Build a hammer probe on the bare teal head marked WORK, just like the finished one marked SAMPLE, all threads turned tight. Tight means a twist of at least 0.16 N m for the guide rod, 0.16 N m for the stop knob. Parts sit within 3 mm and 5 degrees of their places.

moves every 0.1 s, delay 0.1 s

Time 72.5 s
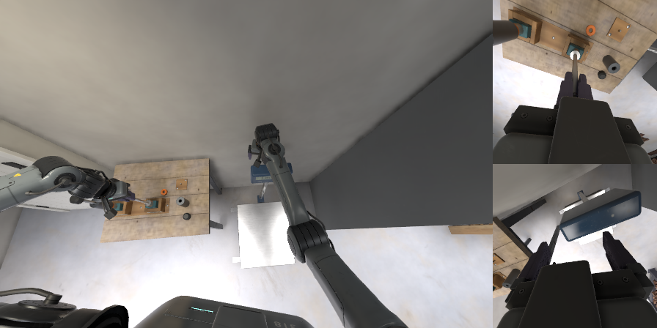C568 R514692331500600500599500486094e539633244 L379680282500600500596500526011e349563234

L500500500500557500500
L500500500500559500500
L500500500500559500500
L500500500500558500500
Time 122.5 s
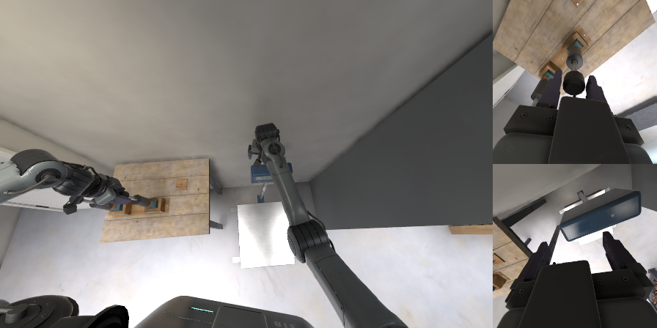C568 R514692331500600500599500486094e539633244 L379670281500600500571500429045e348559229

L500500500500441500500
L500500500500441500500
L500500500500445500500
L500500500500466500500
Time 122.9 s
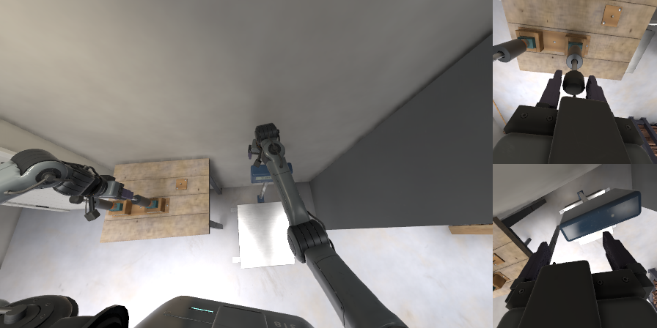C568 R514692331500600500599500486094e539633244 L379670281500600500599500511045e348559229

hold
hold
hold
L500500500500501500484
L499500500
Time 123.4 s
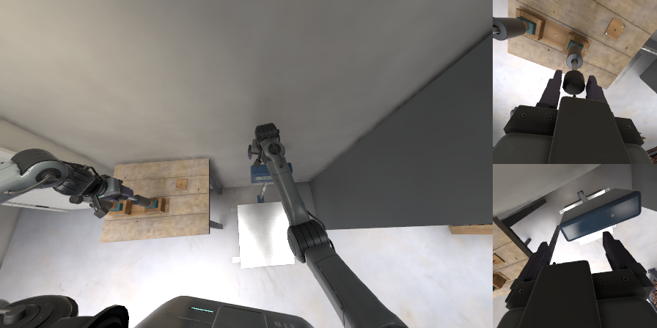C568 R514692331500600500599500486094e539633244 L379670281500600500595500530045e348559229

hold
L500500500500503500500
L500500500500524500500
L500500500500547500500
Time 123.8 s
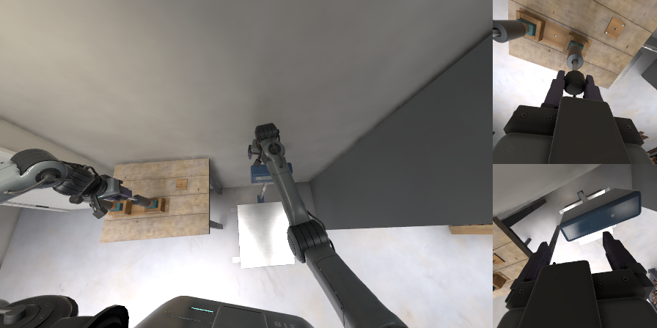C568 R514692331500600500599500486094e539633244 L379670281500600500597500523035e348559229

L500500500500557500500
L500500500500558500492
L500500500500559500500
L500500500500559500500e500503500
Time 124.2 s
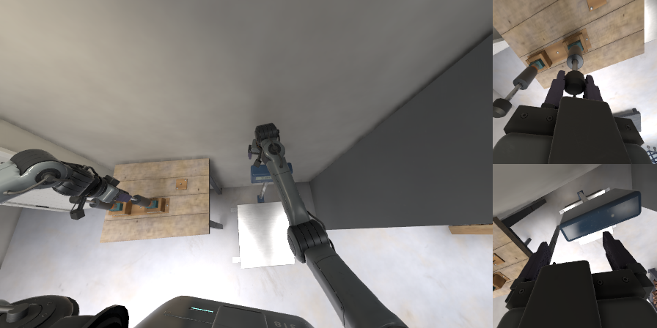C568 R514692331500600500599500486094e539633244 L379670281500600500581500441035e348559229

L500500500500558500500
L500500500500558500500
L500500499500559500500
L500500500500559500500
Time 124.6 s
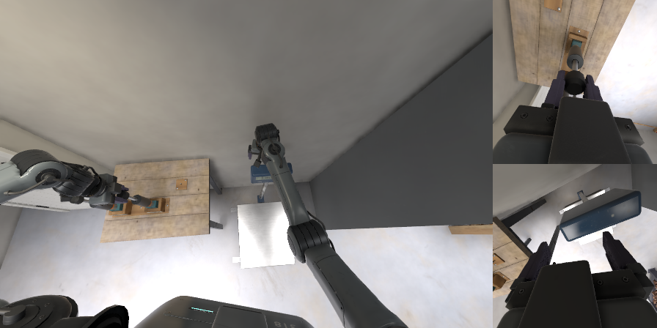C568 R514692331500600500599500486094e539633244 L379670281500600500505500400035e348559229

L500500500500559500500
L500500500500559501500
L500500500500559501500
L500500500500558500500
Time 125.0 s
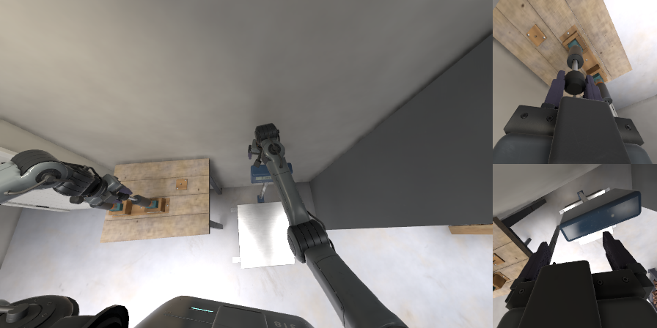C568 R514692331500600500599500486094e539633244 L379670281500600500425500434035e348559229

L500500500500558500500
L500500500500559501500
L500500500500559501500
L500500500500559500500
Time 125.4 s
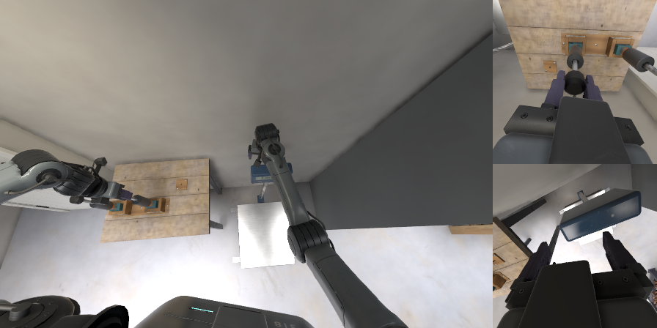C568 R514692331500600500599500486094e539633244 L379670281500600500402500518035e348559229

L500500500500559500500
L500500500500558500500
L500500500500559500500
L500500500500559500500
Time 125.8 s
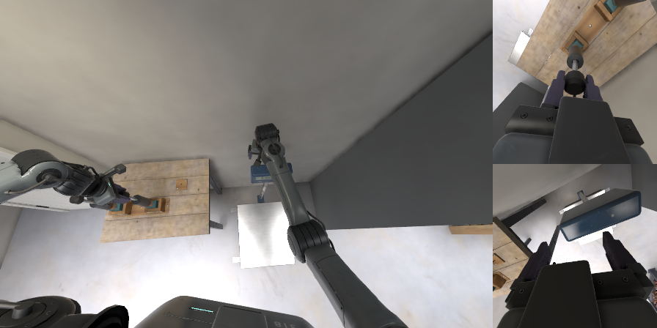C568 R514692331500600500599500486094e539633244 L379670281500600500453500588035e348558229

L500500500500559500500
L500500500500554500510
L500500500500534500509
L500500500500513500500
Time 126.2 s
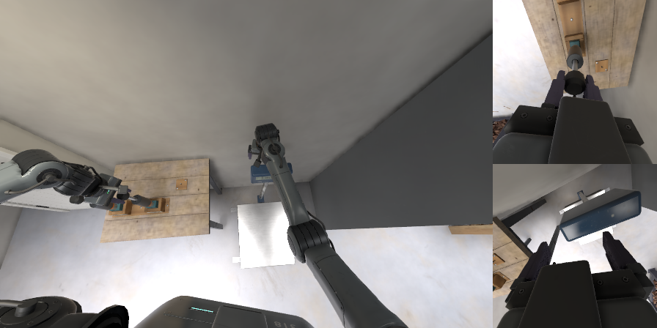C568 R514692331500600500599500486094e539633244 L379670281500600500532500595035e349558230

hold
L500500500500495500500
L500500500500474500500
L500500500500452500500
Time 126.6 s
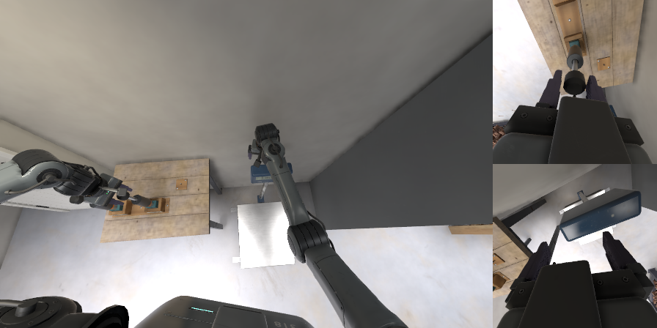C568 R514692331500600500599500486094e539633244 L379670281500600500529500596045e348558230

L500500500500443500500e499503497
L500500500500442500500
L500500500500442500500
L500500500500441500500
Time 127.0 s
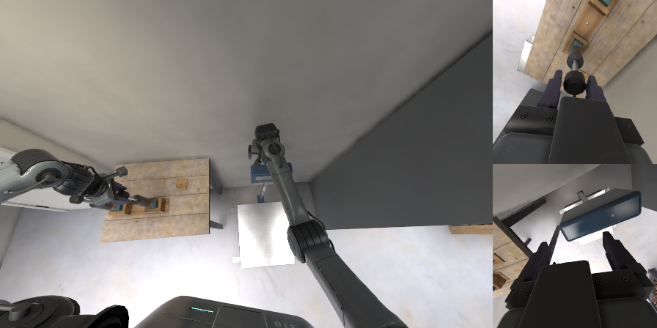C568 R514692331500600500599500486094e539633244 L379670281500600500447500585044e348559229

L500500500500441501500
L500500500500441501500
L500500500501441500500
L500500500501442500500
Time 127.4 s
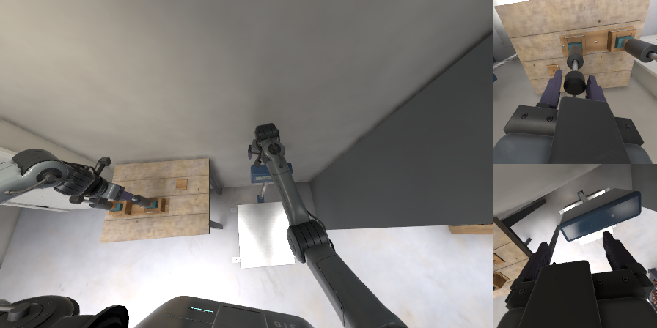C568 R514692331500600500599500486094e539633244 L379670281500600500401500511044e348559229

L500500500500442500500
L501500500500441500500
L500500500500441500500
L500500500500442500500
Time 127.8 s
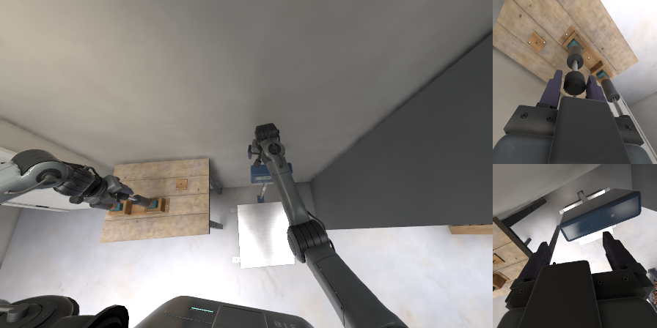C568 R514692331500600500599500486094e539633244 L379670281500600500430500429044e348559229

L500500500500442500500
L500500500500441500500
L500500500500441500500
L500500500500441500500
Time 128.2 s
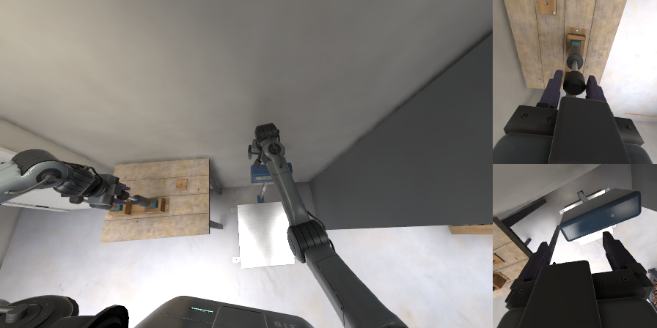C568 R514692331500600500599500486094e539633244 L379670281500600500512500401044e348559229

L500500500500442500500
L500500500500442500500
L500500500500441500500
L499500500500441500500
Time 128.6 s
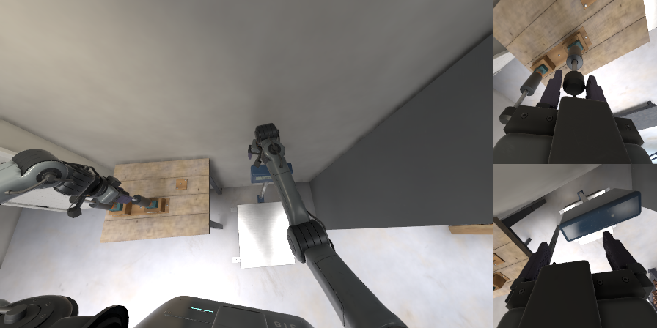C568 R514692331500600500599500486094e539633244 L379670281500600500585500447044e348560229

L499500500500442500500
L500500500500446500500
L500500500500466500500
L500500500
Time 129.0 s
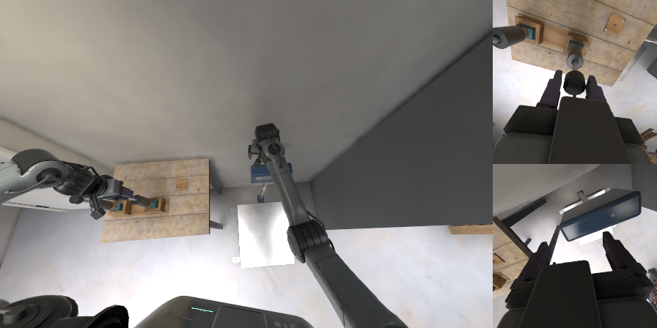C568 R514692331500600500599500486094e539633244 L379670281500600500597500526044e348560229

hold
hold
L500500500500501500485
hold
hold
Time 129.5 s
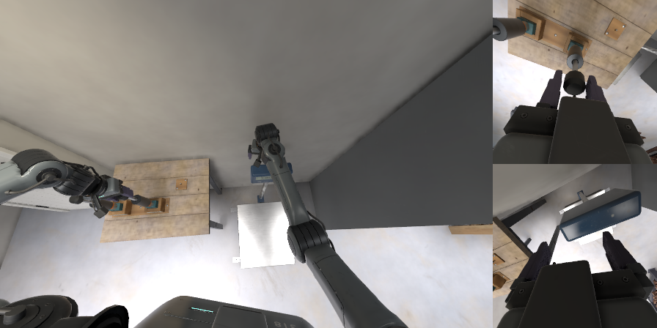C568 R514692331500600500599500486094e539633244 L379670281500600500596500529044e348560229

L500500500500503500500
L500500500500524500500
L500500500500547500500
L500500500500557500493
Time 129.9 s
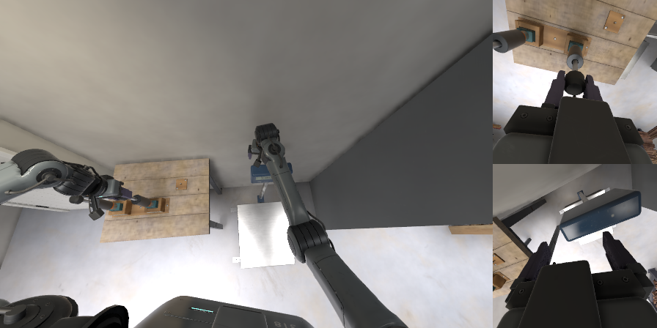C568 R514692331500600500599500486094e539633244 L379670281500600500600500504035e348560229

L500500500500559500500
L500500500500559500500
L500500500500558500500
L500500500500559500500
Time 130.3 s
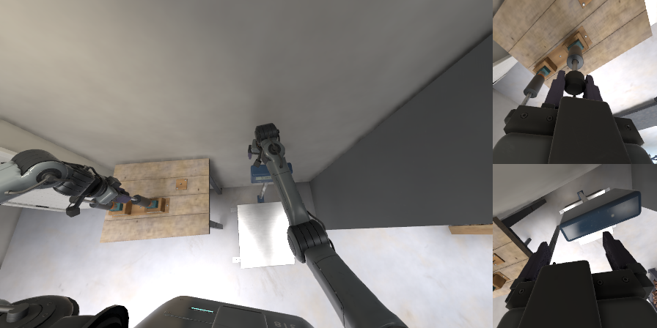C568 R514692331500600500599500486094e539633244 L379670281500600500566500425035e348559229

L500500500500559500500e499502497
L500500500500558500500
L500500500500559500500
L500500499500559500500
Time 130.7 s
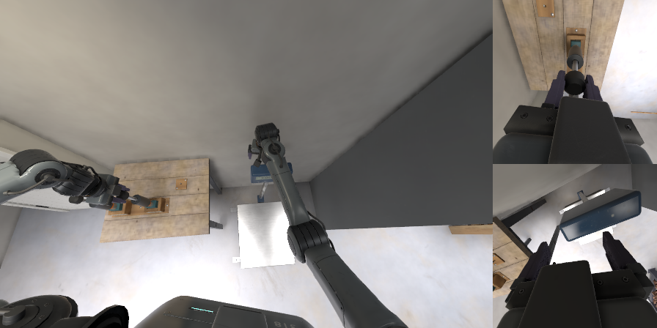C569 R518693331500600500599500485094e542635244 L383672282500600500482500402035e351561230

L500500499500559500500
L500500500499559500500
L500500500499559501500
L500500500500558501500
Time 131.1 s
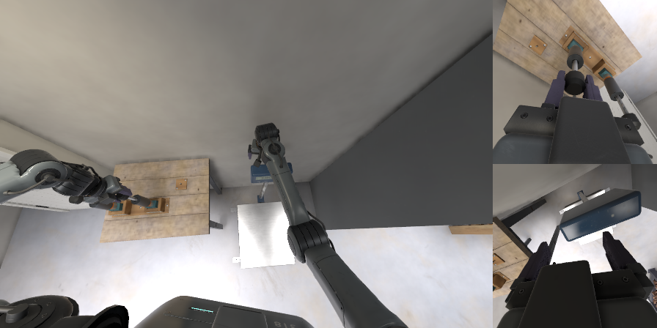C568 R518693331500600500599500485094e542635244 L383672282500600500411500454035e351561230

L500500499500558500500
L500500500500559500500
L500500500500559501500
L500500500500559500500
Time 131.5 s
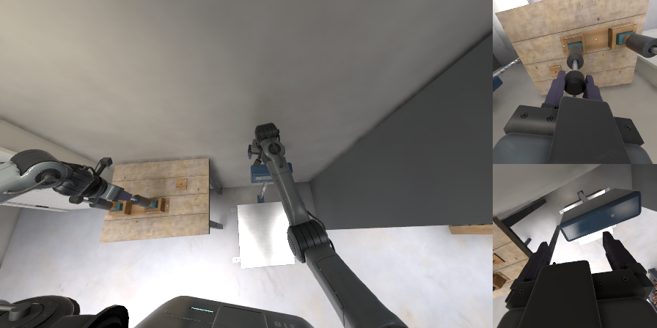C568 R518693331500600500599500485094e542635244 L383672282500600500408500540035e351561230

L500500500500559500500
L500500500500558500500
L500500500500559500500
L500500500500559500500
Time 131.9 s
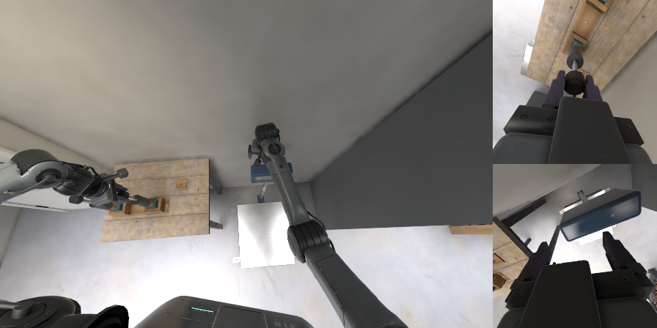C568 R518693331500600500599500485094e543635244 L383672282500600500474500597035e351560231

L500500500500554500510
L500500500500535500509
L500500500500513500500
hold
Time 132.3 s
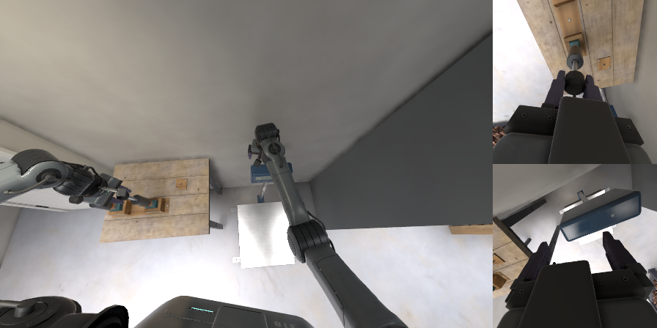C568 R518693331500600500599500485094e543635244 L383672282500600500538500593035e351560231

L500500500500495500500
L500500500500474500500
L500500500500452500500
L500500500500443500500
